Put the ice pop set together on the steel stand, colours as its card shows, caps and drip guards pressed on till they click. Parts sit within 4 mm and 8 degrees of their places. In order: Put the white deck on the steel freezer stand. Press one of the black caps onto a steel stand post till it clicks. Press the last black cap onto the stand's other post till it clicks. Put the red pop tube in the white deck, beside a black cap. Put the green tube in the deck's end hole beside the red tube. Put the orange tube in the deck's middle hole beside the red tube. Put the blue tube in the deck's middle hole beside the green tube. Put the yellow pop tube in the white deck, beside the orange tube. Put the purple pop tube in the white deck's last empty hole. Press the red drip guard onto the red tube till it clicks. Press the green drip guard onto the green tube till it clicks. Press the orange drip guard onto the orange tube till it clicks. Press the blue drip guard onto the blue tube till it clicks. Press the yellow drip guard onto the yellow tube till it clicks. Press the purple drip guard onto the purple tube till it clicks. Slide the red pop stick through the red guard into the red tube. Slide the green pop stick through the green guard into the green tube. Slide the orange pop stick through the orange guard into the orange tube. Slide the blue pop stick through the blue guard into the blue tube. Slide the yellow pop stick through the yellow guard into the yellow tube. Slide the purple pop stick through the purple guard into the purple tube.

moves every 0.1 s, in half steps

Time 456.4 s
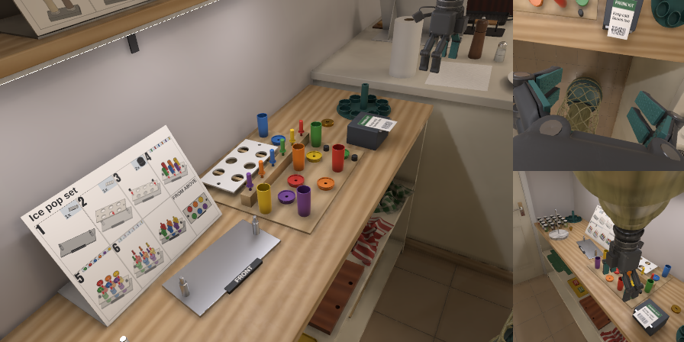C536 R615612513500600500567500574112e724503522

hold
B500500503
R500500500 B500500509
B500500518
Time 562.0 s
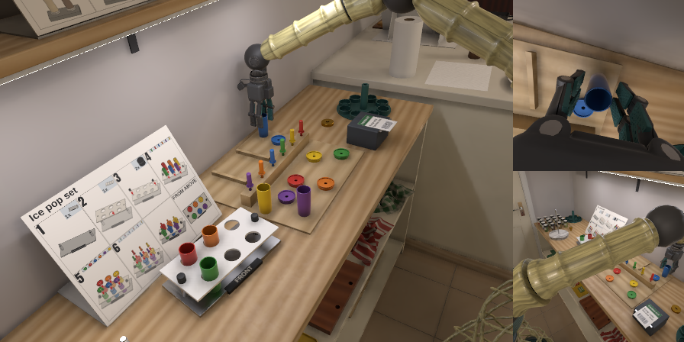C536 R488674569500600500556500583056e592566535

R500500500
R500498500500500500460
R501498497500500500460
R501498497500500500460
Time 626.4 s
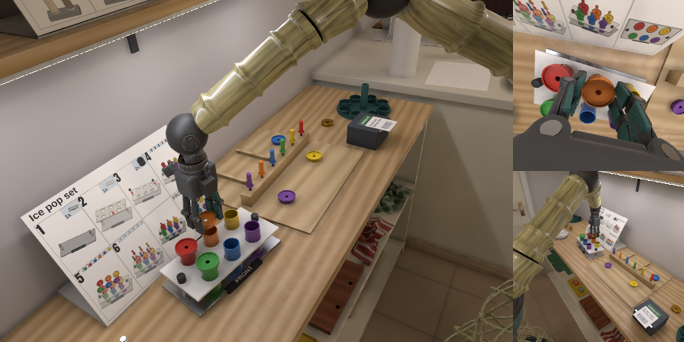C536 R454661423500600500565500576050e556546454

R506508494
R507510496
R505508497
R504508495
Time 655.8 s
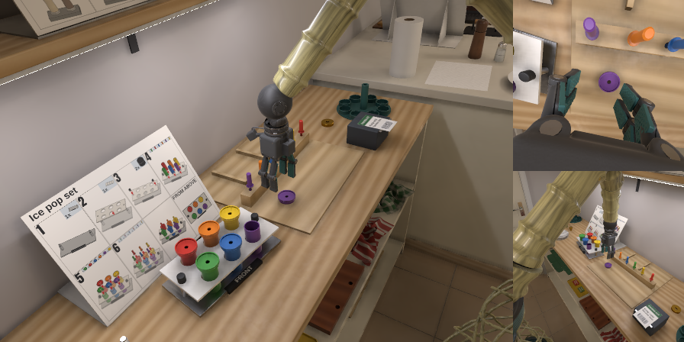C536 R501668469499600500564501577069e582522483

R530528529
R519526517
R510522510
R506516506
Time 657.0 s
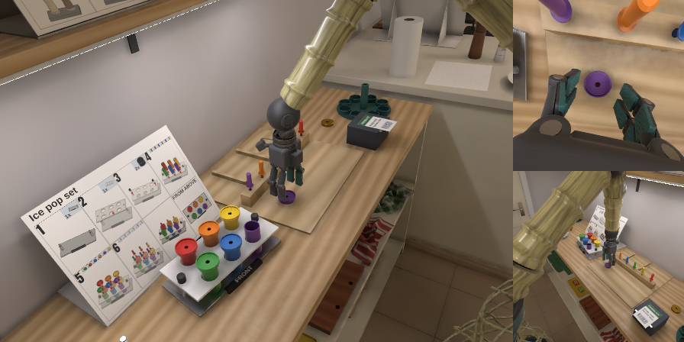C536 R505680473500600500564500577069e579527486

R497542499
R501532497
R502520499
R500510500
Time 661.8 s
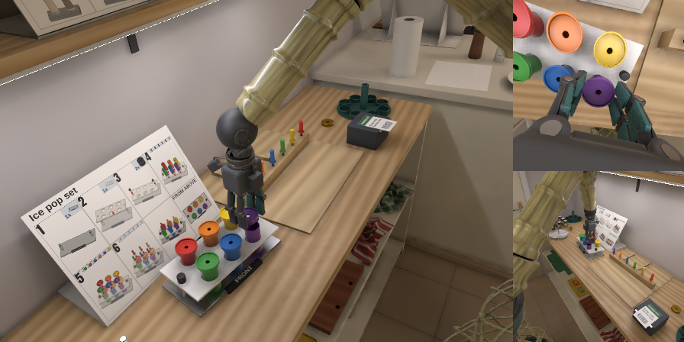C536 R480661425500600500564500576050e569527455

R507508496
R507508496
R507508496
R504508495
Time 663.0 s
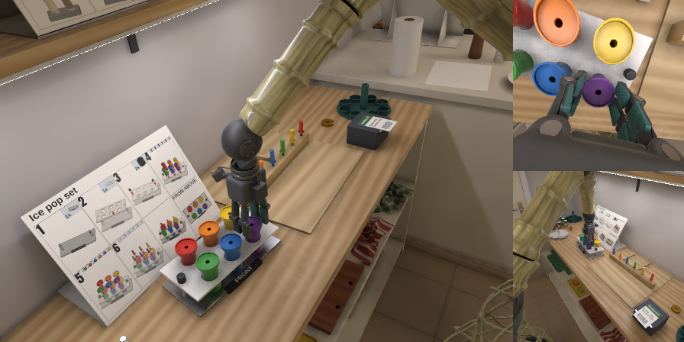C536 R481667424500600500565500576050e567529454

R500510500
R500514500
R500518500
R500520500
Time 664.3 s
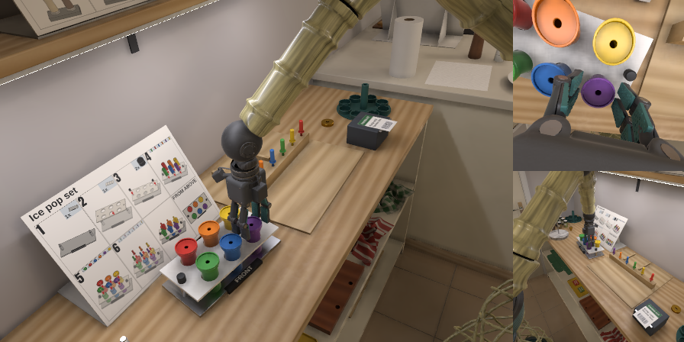C536 R481667424500600500565500576061e566529454

hold
R502498499
hold
hold
hold
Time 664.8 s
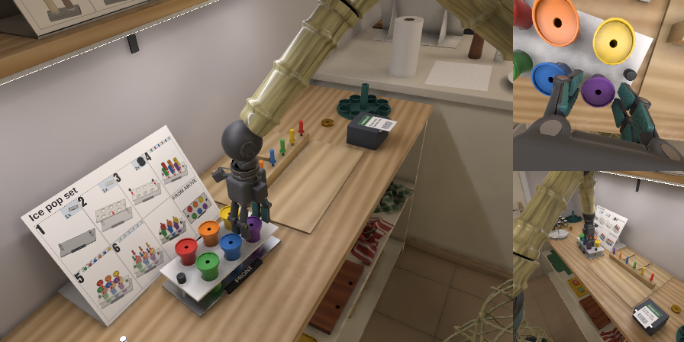C536 R481667424500600500565500576061e567529454

R500480500
R502458503
R507442517
R513438534
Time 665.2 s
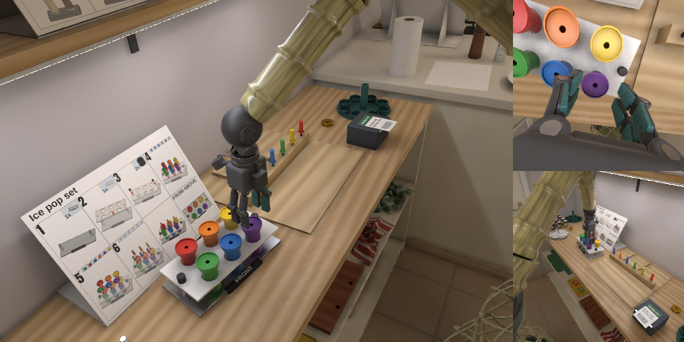C536 R482658426499600500565500576061e570525455

R521442560e541466550
R526448582499500498500
R532460599
R537474608
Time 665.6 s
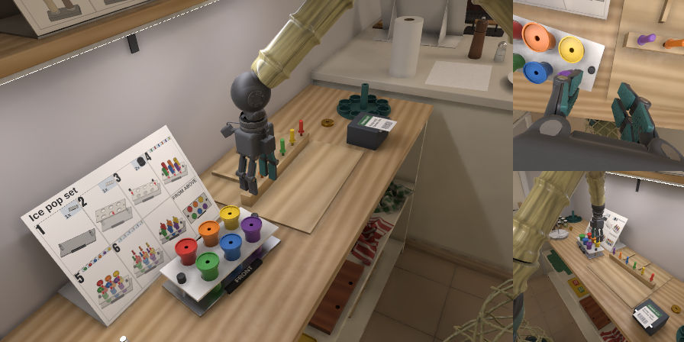C536 R488648445500600500565501576061e580517468

R536486611e544486572
R537494613e542492573
R537498617e541496571
R538498614e541498567
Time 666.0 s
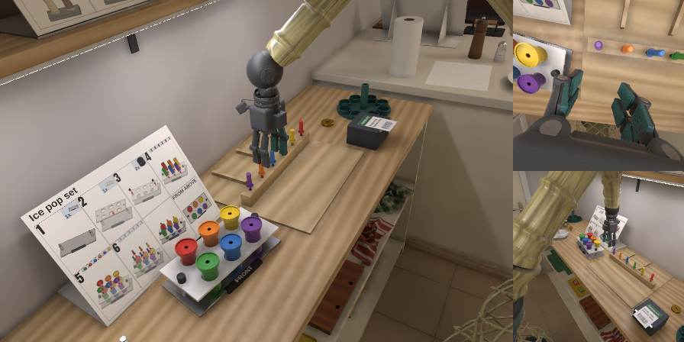C536 R496646470500600499565501576061e590515484

R537500613e542502566
R537500613502500499473e541504564
R537500613e543506563
R537500613e545508562
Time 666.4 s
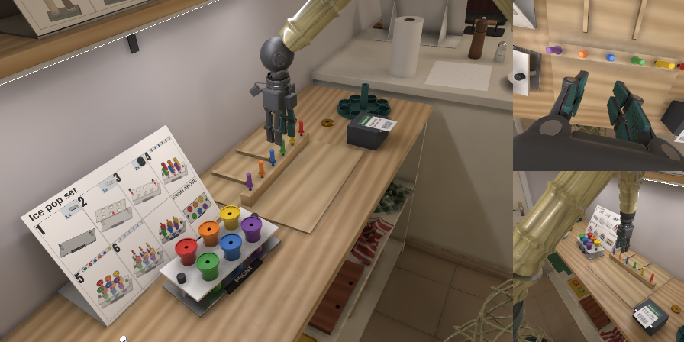C536 R504646495500600499565501576036e600516499

R538500614e544510560
R538500614e543512558
R537500613e544516556
R536502611e542518552
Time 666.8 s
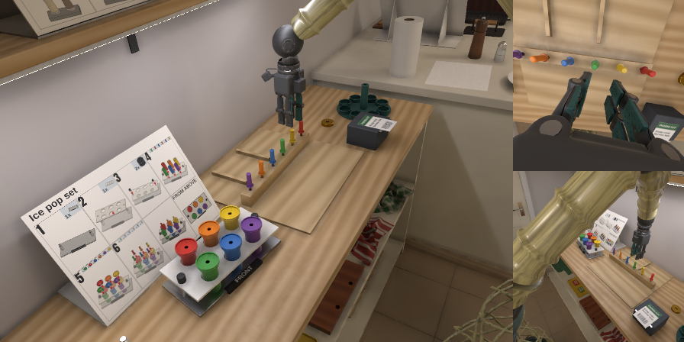C536 R513647520500600499565501576034e610519513

R536504606e538520550
R533508598e531520547
R527512584e524522537
R520514567502500499500e517520529
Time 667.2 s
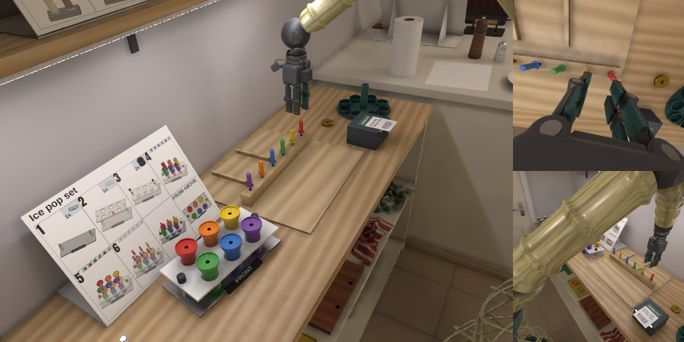C536 R519649541500600499565501576034e618524523

R516516548
R512516532
R506514519
R504512511
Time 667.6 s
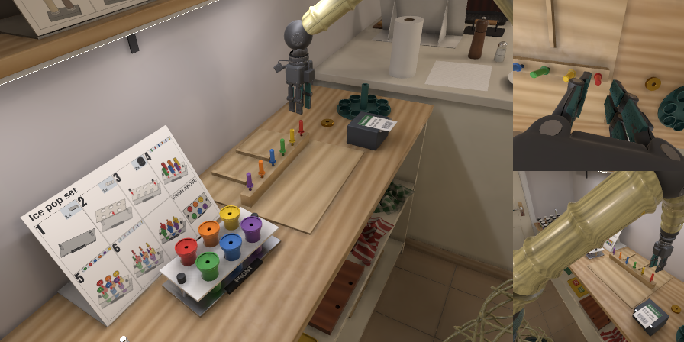C536 R521652548500600500565500576034e619527527

R503512505
R503510501
hold
R499500498
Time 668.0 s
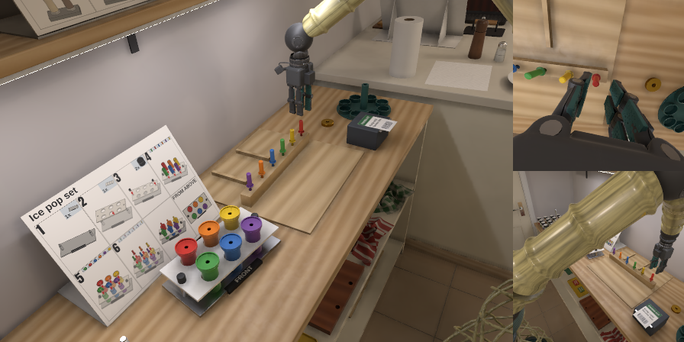C536 R522654548500600500565500576034e619528528

hold
hold
R500516496
R500534493
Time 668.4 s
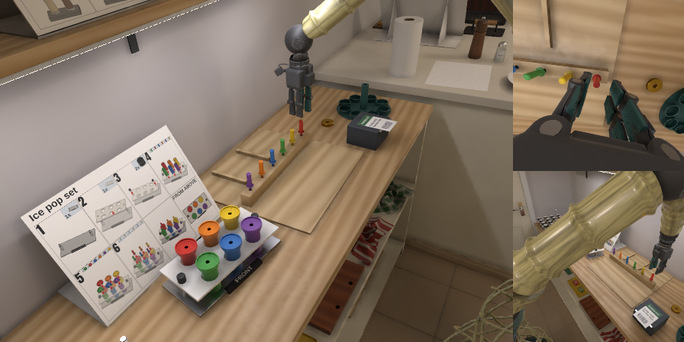C536 R522656548500600500565500576034e618528528

R500550493
R500554496
R501550497e484526512
R500540500
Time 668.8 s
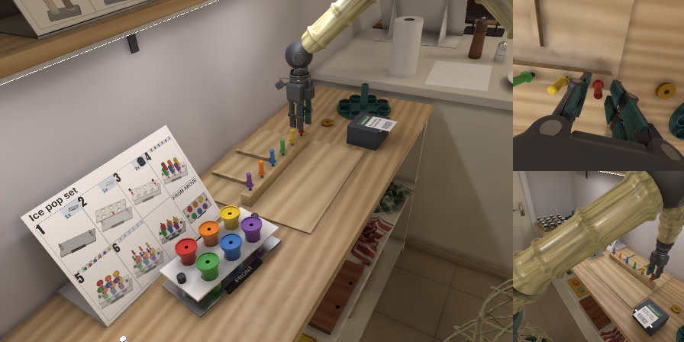C536 R521668547501600500565500576034e613533529

R500530500
R500518500
R501508497
hold
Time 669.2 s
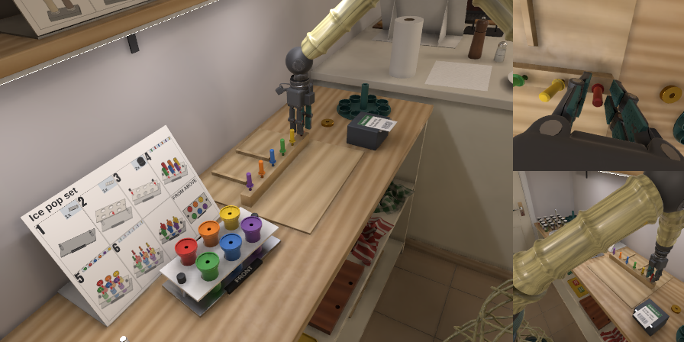C536 R522671547500600500565500576034e612535530

hold
R500498500500500500465
hold
hold
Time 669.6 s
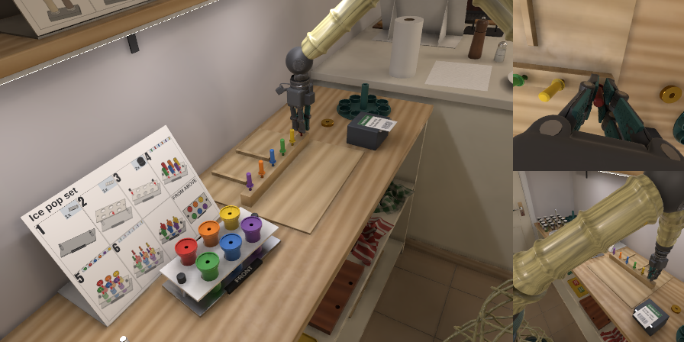C536 R522671547500600500565500576011e612535530

hold
hold
hold
R499478498
R499456498
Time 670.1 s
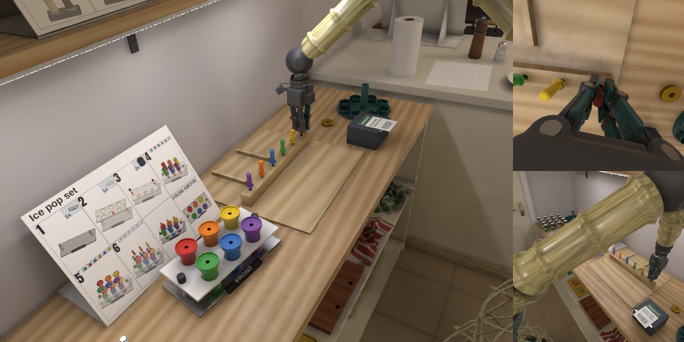C536 R522670547500600500565500576011e612535530

R501436497
R499422494e529468490
R491408484e528462484
R483402471e519460473
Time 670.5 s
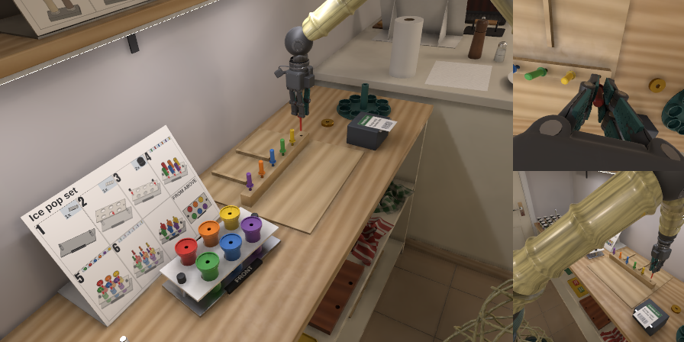C536 R521653546500600500565500576011e618527527

R470410444e501460462
R456424419e484464452
R446446406e466470445
R441464398e457480446
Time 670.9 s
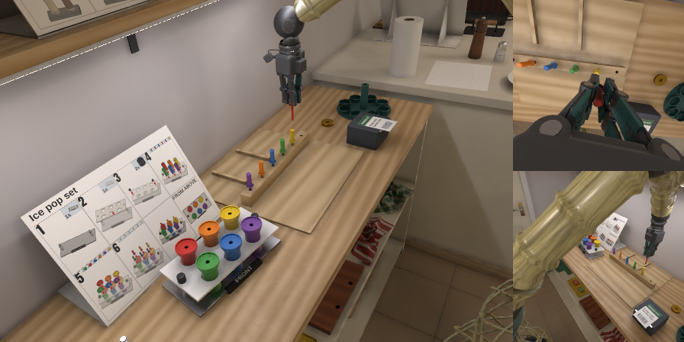C536 R512637530500600500565499576011e616519517

R440480396e450486448
R441490393e446492446
R440496391e445496444
R440498392e444500442
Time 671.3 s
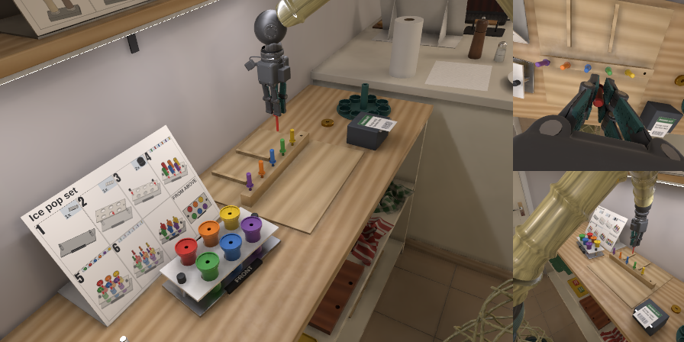C536 R499634507501600500565499576011e604517504

R439498394e444502442
R441500393e444506442
R438500393e446508441
R440500392e445512437
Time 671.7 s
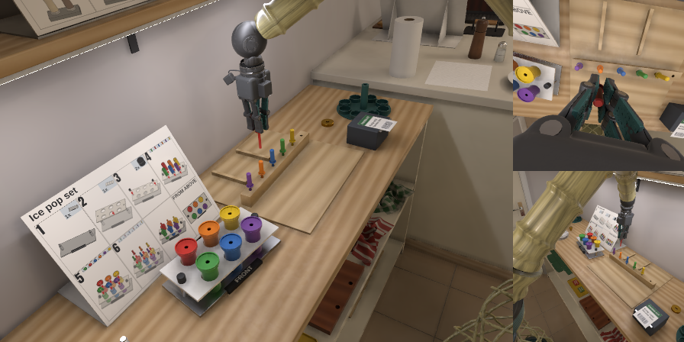C536 R486634484501600500565499576011e591518490

R439498394e447514436
R441500393e449518435
R441498393e449520435
R441500393e449524432
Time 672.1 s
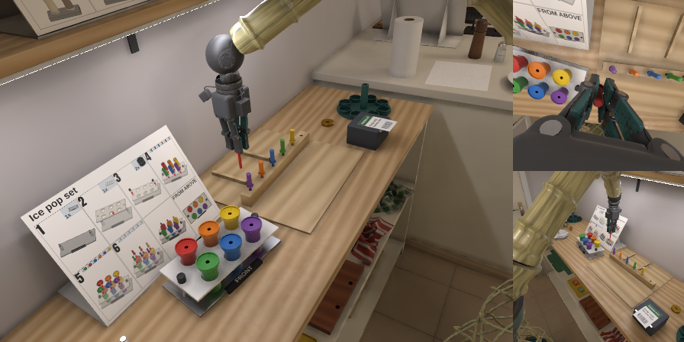C536 R473634460501600500565499576011e579522475

R438498392e449528432
R440502391e451532431
R439502394e453536430
R442504395e453542430
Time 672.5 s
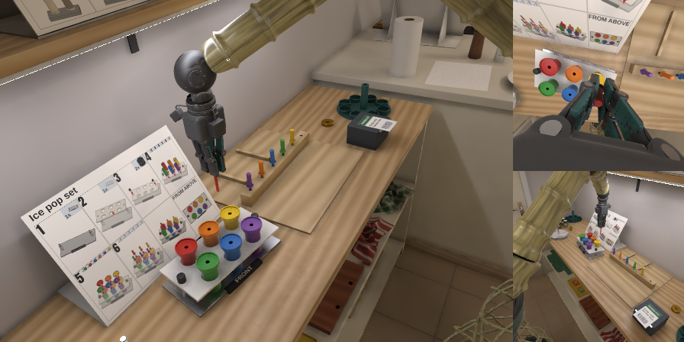C536 R459634436501600500565499576011e567529460

R443508397
R447514404
R453520419
R462526434
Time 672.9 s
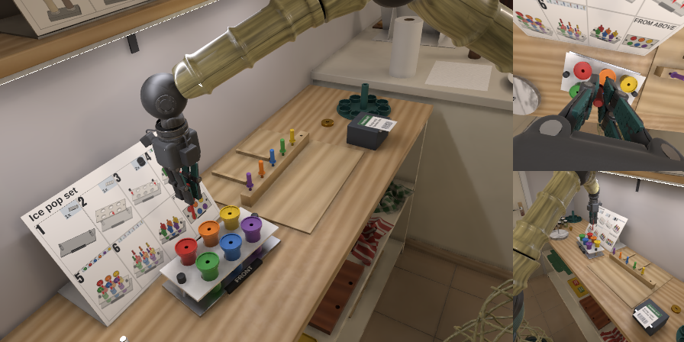C536 R448637415501600500565499576011e558540444

R475528457
R484526472
R492522486
R498518492
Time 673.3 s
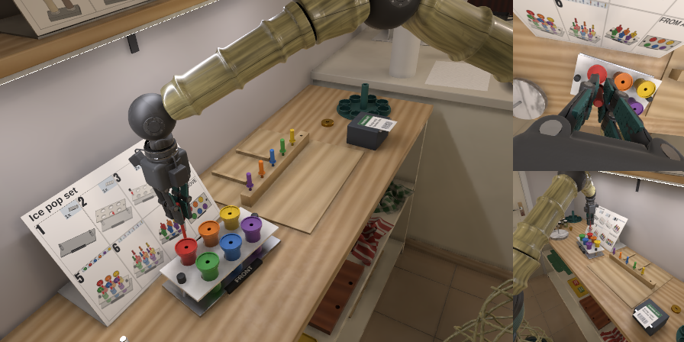C536 R444643408501600500565499576011e554547439

R499514498
R500510500
R500506500
hold
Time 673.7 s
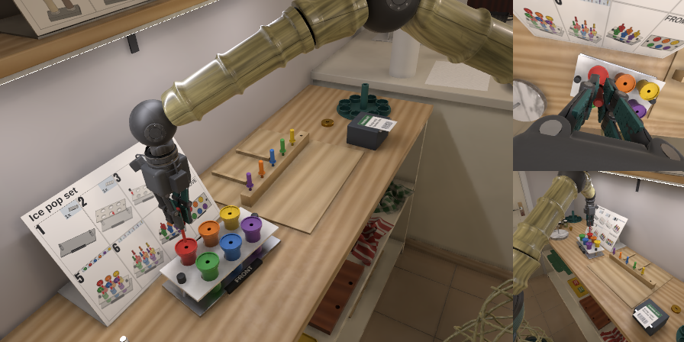C536 R443645408501600500565500576011e553548439

hold
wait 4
R500500500
R500504500
R500508500
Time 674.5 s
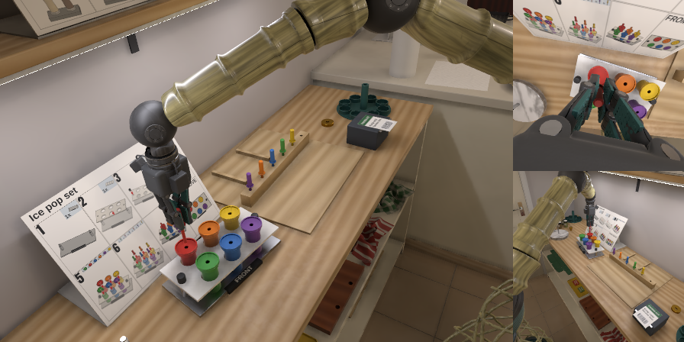C536 R443646408501600500565500576011e553548439

R500508500499500503500
R500508500
R501508502
R502512499
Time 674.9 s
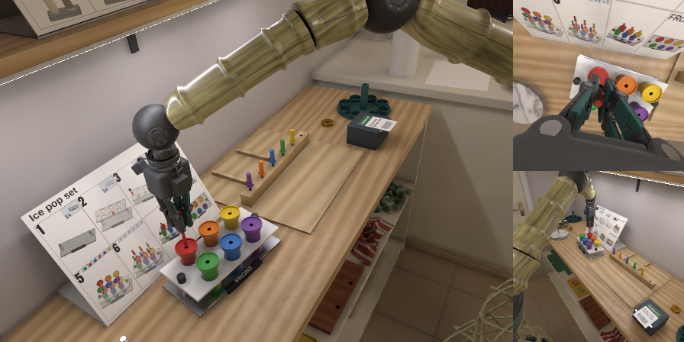C536 R443648408499600500565501576011e553548439

R500512500
R500510500
R500508500
R502510499e496508505
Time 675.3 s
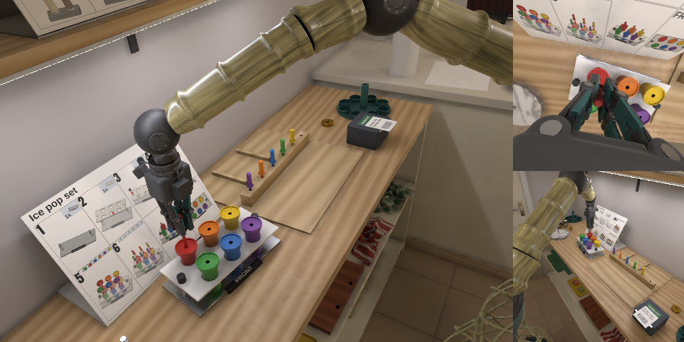C536 R443651408500600500565501576011e552550439

R502510499e496506505
R500510500e497506502
R500510500
R500512500
